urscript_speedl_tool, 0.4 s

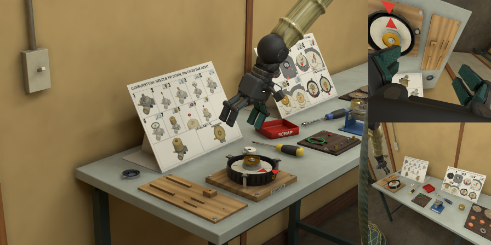R 153 592 1635, -38 93 -4, -70 -31 -65, 112. Camera 809, 0 34 94, 100 1 0

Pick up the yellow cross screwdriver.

speedl(in_tool([-0.039, -0.106, 0.009, 0.32, -0.12, -0.36]), a=5)
rq_move(0)
